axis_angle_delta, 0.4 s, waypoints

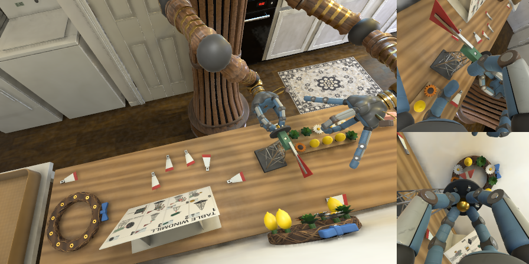R 667 83 1038, 100 6 -1, 6 -90 44, 25, tips 0 -22 179, 22 -1 179, 1 23 179, -22 0 179. L 760 202 1112, 4 -76 -64, 5 -64 77, 30, tips 0 24 163, 146 0 158, 0 -25 163, -146 0 157. Base. Camera 989 -268 1754, -47 2 -88, 20 98 -9

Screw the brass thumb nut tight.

right position: -0.1 0.1 0.0; rotation: -1.00 -0.07 0.01 19.2; gripper: 3.2; thumb: 0.0 -0.4 -0.1; index: 0.4 0.1 0.0; middle: 0.0 0.4 -0.1; ring: -0.4 0.0 -0.1
left position: 0.0 0.0 0.0; gripper: 3.0; thumb: 0.0 0.0 0.0; index: 0.0 0.0 0.1; middle: 0.0 0.0 0.0; ring: 0.0 0.0 0.0
base: 0.0 0.0 0.0
